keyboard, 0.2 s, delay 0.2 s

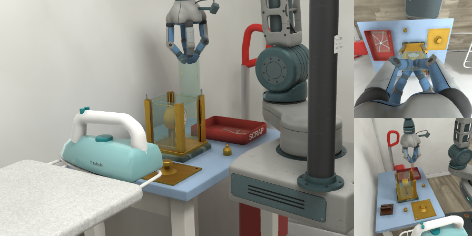R 21 273 1630, 3 100 -1, -99 3 -14, 5, tips 0 -10 157, 12 0 156, 0 13 157, -15 0 156. Base. Camera 560, -1 26 96, 100 4 0

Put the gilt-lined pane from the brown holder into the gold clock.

> f25 x5 ring 0 0 1
